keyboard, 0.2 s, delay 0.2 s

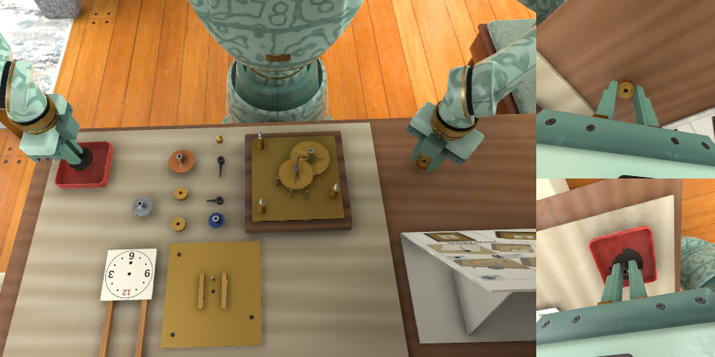R -398 643 371, -1 100 0, -2 0 100, 11. L 291 668 362, 0 100 -1, 74 -1 -67, 26. Base. Camera 706, -2 90 44, 100 3 0

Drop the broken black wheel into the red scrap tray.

R> f6 x11 L> x26
